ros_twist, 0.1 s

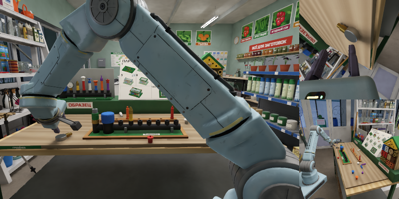R 679 151 70, 58 -34 -74, -49 58 -65, 48. Base. Camera 42 324 288, 67 -72 -18, -73 -69 0

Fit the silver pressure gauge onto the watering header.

twist: {linear: {x: 0.019, y: 0.011, z: 0.003}, angular: {x: 0.75, y: -0.30, z: -0.92}}
gripper: {position: 0.048}
cmd_vel: {linear: {x: 0.000, y: 0.000}, angular: {z: 0.00}}
